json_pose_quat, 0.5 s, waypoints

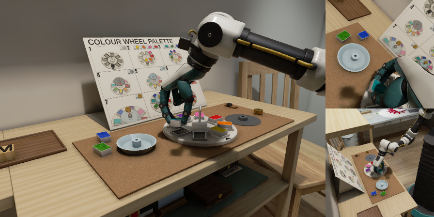R 444 -332 69, -9 11 -99, 97 -20 -12, 23, tips 15 27 124, 24 65 125, 7 65 125, -10 42 58, -22 41 53. Base. Camera 236 162 256, 43 -86 -29, -89 -45 -1
{"arm": {"position": [0.444, -0.332, 0.069], "rotation": [0.072, -0.775, -0.628, 0.003], "gripper": 0.023, "thumb": [0.015, 0.027, 0.124], "index": [0.024, 0.065, 0.125], "middle": [0.007, 0.065, 0.125], "ring": [-0.010, 0.042, 0.058], "little": [-0.022, 0.041, 0.053]}, "base": [0.000, 0.000, 0.000]}

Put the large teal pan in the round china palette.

{"arm": {"position": [0.447, -0.353, 0.061], "rotation": [0.087, -0.847, -0.525, -0.007], "gripper": 0.008, "thumb": [0.016, 0.036, 0.122], "index": [0.023, 0.060, 0.124], "middle": [0.006, 0.061, 0.124], "ring": [-0.010, 0.043, 0.056], "little": [-0.022, 0.042, 0.051]}}
